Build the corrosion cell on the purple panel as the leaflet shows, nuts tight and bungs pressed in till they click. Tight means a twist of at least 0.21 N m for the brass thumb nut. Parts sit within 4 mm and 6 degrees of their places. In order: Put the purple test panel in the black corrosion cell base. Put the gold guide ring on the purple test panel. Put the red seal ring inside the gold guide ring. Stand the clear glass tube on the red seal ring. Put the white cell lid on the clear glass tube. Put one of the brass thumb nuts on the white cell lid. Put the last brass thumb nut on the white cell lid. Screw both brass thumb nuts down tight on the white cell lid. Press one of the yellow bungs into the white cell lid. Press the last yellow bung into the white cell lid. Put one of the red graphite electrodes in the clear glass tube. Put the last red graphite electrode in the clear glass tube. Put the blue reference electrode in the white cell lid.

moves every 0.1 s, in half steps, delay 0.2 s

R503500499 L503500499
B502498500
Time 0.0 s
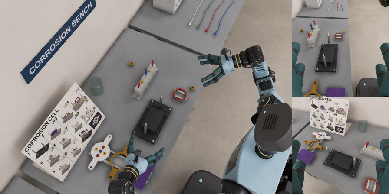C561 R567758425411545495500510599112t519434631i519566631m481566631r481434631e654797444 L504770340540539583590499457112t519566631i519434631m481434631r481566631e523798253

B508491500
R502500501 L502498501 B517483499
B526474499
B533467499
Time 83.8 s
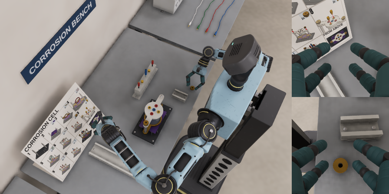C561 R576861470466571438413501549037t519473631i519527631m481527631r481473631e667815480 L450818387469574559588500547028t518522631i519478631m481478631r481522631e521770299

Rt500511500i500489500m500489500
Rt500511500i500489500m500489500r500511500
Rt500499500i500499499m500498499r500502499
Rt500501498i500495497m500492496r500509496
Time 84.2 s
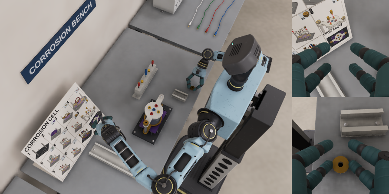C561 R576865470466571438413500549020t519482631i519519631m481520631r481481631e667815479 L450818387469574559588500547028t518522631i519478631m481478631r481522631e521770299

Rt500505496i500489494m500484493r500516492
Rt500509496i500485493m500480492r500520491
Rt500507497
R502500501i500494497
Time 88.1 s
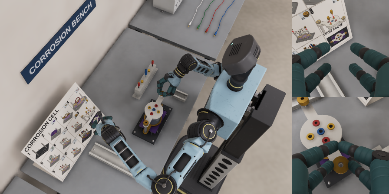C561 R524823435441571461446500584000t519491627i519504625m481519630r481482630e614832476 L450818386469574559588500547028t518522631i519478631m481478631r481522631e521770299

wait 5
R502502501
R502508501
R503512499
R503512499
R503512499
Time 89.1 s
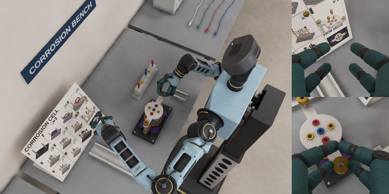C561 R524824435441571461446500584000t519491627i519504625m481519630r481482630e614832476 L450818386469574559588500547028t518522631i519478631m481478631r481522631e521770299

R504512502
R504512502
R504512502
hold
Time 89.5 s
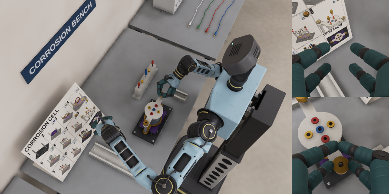C561 R524826435441571461446500584000t519491627i519504625m481519630r481482630e615832476 L450818386469574559588500547028t518522631i519478631m481478631r481522631e521770299

hold
hold
R503500499
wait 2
Rt500499500i500501500m500485494r500515494
R503498499t500491503i500511504m500495498r500504498
Rt500484504i500520505m500505500r500493500
Rt500484504i500521505m500508501r500490501
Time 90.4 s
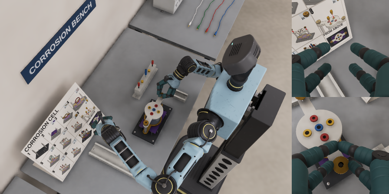C561 R524828435441571461446500584000t519491627i519504625m481519630r481482630e617832476 L450818386469574559588500547028t518522631i519478631m481478631r481522631e521770299

Rm500508501r500490501
Rr500494501
Rm500502500r500498500
hold
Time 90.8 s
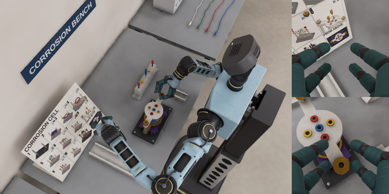C561 R524827435441571461445500584033t519474631i519524631m481525631r481475631e617832476 L450818386469574559588500547028t518522631i519478631m481478631r481522631e521770299

hold
R504480502 L506498506500484500500
R504464502501498498500 L509500509500464500500
R502462501502488496500 L515502518498438499500
R501474503507470492500t500505500i500495500m500495500r500505500 L520502525498416499500
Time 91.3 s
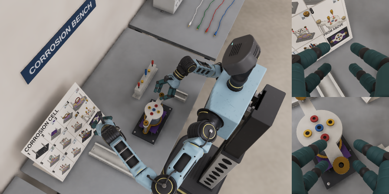C561 R524827435441571461446500584037t519473632i519527631m481527631r481473631e616832476 L450818387468574558587500549028t518522631i519478631m481478631r481522631e521770299

R500488504511444488500 L527502531499396502500
R500496504518420485500t500501499i500499500m500498500r500502500 L529500534501380503500
R498498504523396483500t500508498i500490498m500490498r500510498e397420576 L534498534500370500500
R496500503529380484500t500501500i500499500m500499500r500501500e385382597 L538498535500366496500
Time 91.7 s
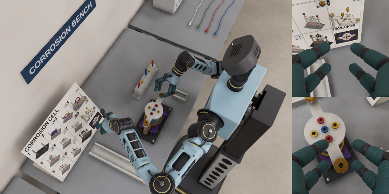C561 R524822435450574456434500575031t519477632i519524631m481524631r481476631e608830479 L453819389448576538559500581028t518522631i519478631m481478631r481522631e517768302

R497500505534372489500e384358591 L545500530500366488500
R499498506534370496500e390350563 L552502526502366483500
R501498503533370502500e399352534 L561502522507368479500e453482639
R502500501532370508500e411362508 L567502516513370477500e472496608
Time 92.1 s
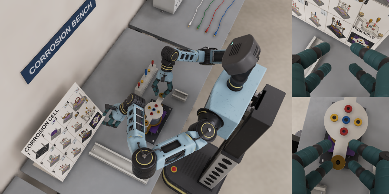C561 R524823435490586449402499518025t519479631i519520631m481521631r481479631e590813492 L458820394438578492486499599028t518522631i519478631m481478631r481522631e500759324

R503500499529370514500e427376492 L571502512519370478500e484506571
R503500499523370520500e443392483 L573504508527370480500e492514535
R504502500519368524500e458414481 L578506504531372485500e497518496
R504502500513368526500 L582506500535372490500e504518468
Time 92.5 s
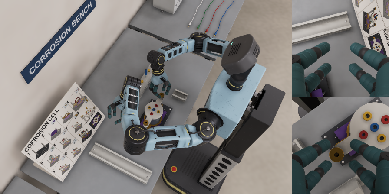C561 R525823435519594472417500444027t519478631i519522631m481522631r481478631e574790496 L468821396468586461421498561028t518522631i519478631m481478631r481522631e494757343

R507502499509368525500 L591506497539374496500e512518436
R507502499504368525500 L595508493541374504500e522514414
R508504502498366524500 L599510490538378510500e530518405
R508504502494366519500 L599510490535386515500e534524409
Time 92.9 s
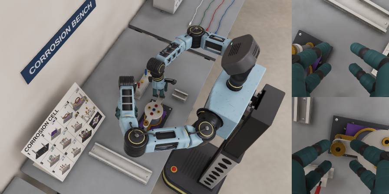C561 R525824436517598496481499402027t519478631i519522631m481522631r481478631e568778493 L482822396501595469401498490028t518522631i519478631m481478631r481522631e494760339

R507504504491364516500 L589510492528402515500e533524424
R505504503491364511500 L575512493522420514500e527518446
R505504503492364507500 L553518495515446510500e519508465
R504504502494364503500 L535524499508466507500e508508486
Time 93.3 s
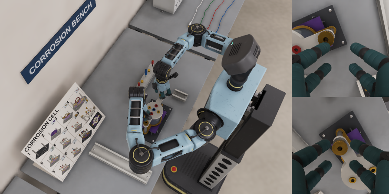C561 R526825436505600502557499418027t519478631i519522631m481522631r481478631e570776495 L498824395505600493429498430028t518522631i519478631m481478631r481522631e500763324

R504504502497366501500 L519532499
R504504502499368502500 L509532500
R505502503499380502500 L505524498
R505502503499396502500
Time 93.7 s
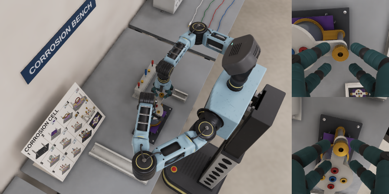C561 R526826436501600500599499485027t519478631i519522631m481522631r481478631e571776497 L505828395500600500449500414028t518522631i519478631m481478631r481522631e502765319

R505506503500424500500
R504514502500450500500
R504524502500474500500
R503530499t500506500i500495500m500495500r500504500 Lt500495500i500505500m500505500r500494500
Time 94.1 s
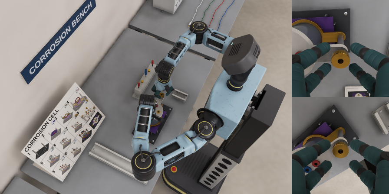C561 R526826437500600500588500547027t519478631i519522631m481522631r481478631e572776498 L505832395500600500450500414028t518522631i519478631m481478631r481522631e502766319

R504524500
Rt500506500m500495500r500504500 Lt500495500i500505500m500505500
Rt500506500i500495500m500495500r500504500 Lt500495500i500505500m500505500r500494500
Rt500506500i500495500m500495500r500504500 Lt500495500i500505500m500505500r500494500
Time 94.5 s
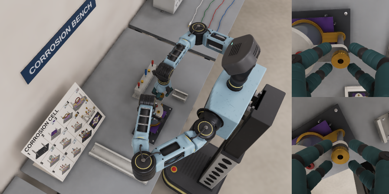C561 R526831437501600500582499557020t519482631i519519631m481519631r481480631e572777498 L505832395500600500450500414022t518519631i519481631m481481631r481518631e502766319

Rt500506500m500495500r500504500 Lt500495500i500505500m500505500
Rt500506500i500495500m500495500r500504500 Lt500495500i500505500m500505500r500494500
Rt500504500i500495500m500495500r500504500 Lt500495500i500505500m500505500r500494500
Rt500500499m500495500r500504500 Lt500495500i500505500m500505500r500494500
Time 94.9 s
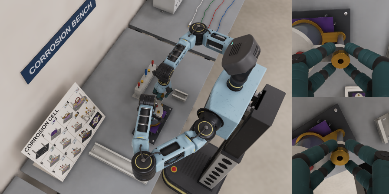C561 R526831437500600500582500557008t519489631i519514631m481514631r481484631e572778498 L505832395500600500450500414011t518513631i519486631m481486631r481512631e502766319

Ri500495500m500495500r500504500 Lt500499500i500505500m500505500r500500499
Ri500495500m500500499r500504500 Li500500499m500505500
Ri500495500m500501499r500504500 Lt500492496i500510495m500510495r500488494
Rt500505498i500492496m500490496r500508497 Lt500479489i500527483m500527483r500468481
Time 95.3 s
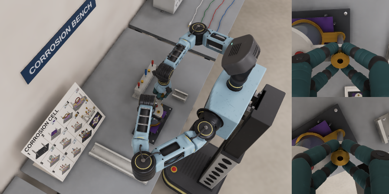C561 R526831437500600500582500557002t519491631i519509631m481510632r481489631e572778498 L505831395500600500450500414003t518509632i519490632m481491632r481509632e502766319

Rt500518491i500475484m500471484r500526485 Lt500470481i500539470m500538469r500458467
Rt500528482i500462467m500459468r500539468 Lt500472480i500537469m500539466r500461466
R502498501t500528479i500459461m500460463r500541463 Lt500471478i500538466m500541461r500460463
Rt500527480m500462464
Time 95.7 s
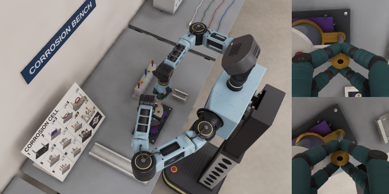C561 R526831437500600500583500556000t519494629i519505630m481505629r481492630e572778498 L505832395500600500450500414000t519506630i519496629m481493631r481503629e502766319

Rt500526482m500463465 Lt499471479
Rm500466467
Rt499498503i500499501m500504504r500503501 L504496502t499473481i500536469m500539465r500463467
Lt499478486i500530477m500534474r500468475
Rt499499503r500498501 Lt499479487i500528480m500531477r500472479
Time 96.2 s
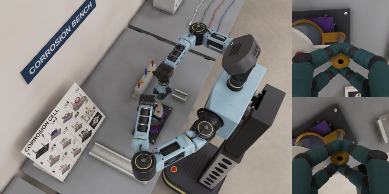C561 R526832437500600500583500556000t519496628i519505630m481500627r481493630e572778498 L505832395500600500450500414000t519505629i519496628m481494631r481503629e502766319

Rt500505497i500486493m500493496r500512494
Rt500517489i500468479m500475482r500529480 Li500529479m500532476r500471478
Rt500527479i500457461m500463465r500541463 Lt499478486i500530478m500533475
Rt499528479i500456458m500462463r500544460 Li500530477m500534474r500471477
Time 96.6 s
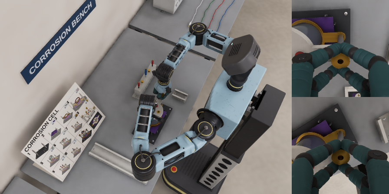C561 R526831436500600500583500556000t519495631i519507632m481502630r481493631e572778498 L505831395500600500450500414000t519505630i519496629m481494630r481500628e502766320

R502500501500524500500r500543459 L502498501500524500500t499475483i500534473m500538469r500467472
R502500501500566500500e500500500 L502498501500566500500t499474482i500534471m500539467r500467471
R502500501500606500500r500544459 L504498502500606500500i500535471m500540466r500466470
R502498501500628500500m500465466 L504500502500628500500t500471479i500538466m500542461r500466467
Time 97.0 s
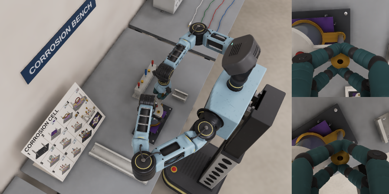C561 R526831436500600500584500554000t519497628i519506631m481500628r481493631e572778498 L505831395500600500447500415000t519505629i519496629m481493631r481500628e502766320

R502498501500636500500 L502500501500636500500
R501498503500636500500 L502498501500638500500m500542460e501494503
R501498503500636500500 L504498502500638500500
R501498503500636500500e499506497 L504498502500636500500
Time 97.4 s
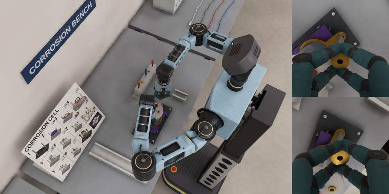C561 R526831436500600500600500490000t519498628i519506631m481499627r481493632e572779498 L505831395500600500406500467000t519505629i519496629m481493631r481498627e502766320

R501498503502638501500r500545458 L504498502500636500500
R503498504502638501500r500545457 L504498502500636500500
R503498504500638500500 L504498502500638500500
R503498504500638500500 L504498502500638500500
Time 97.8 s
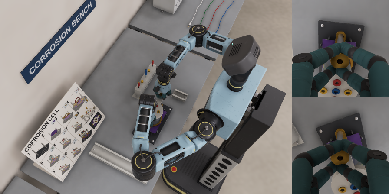C561 R526831436500600500562500422000t519498628i519506631m481499627r481492632e572781498 L505831395500600500411501546000t520505629i519496629m481491632r481498627e502766320

R503498504500638500500 L504498502500638500500e500496500
R504498502500636500500 L504498502500636500500
R504498502500636500500 L504498502500636500500
R504498502500636500500 L504498502500636500500
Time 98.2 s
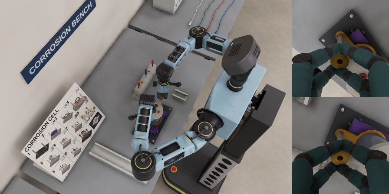C561 R526831436500600500486500401000t519498628i519506631m481499627r481491632e573784497 L505831395500600499472501596000t520505629i519496629m481491632r481498626e502766320

R504498502502638501500 L504498502500638500500
R504498502502638501500 L502498501500638500500e501496498
R504498502500638500500e499498502 L502498501500638500500
R504498502500636500500 L504498502500636500500
